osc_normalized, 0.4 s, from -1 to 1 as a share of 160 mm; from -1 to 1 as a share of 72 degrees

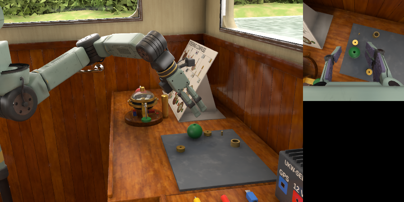R 781 -92 943, 55 7 -83, 11 -99 -1, 67. Base. Camera 437 -937 1266, 22 92 -32, 97 -25 -4

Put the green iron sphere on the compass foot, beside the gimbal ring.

[0.007, -0.020, -0.099, -0.002, 0.000, -0.006, -0.12, 0.000, 0.000, 0.000]
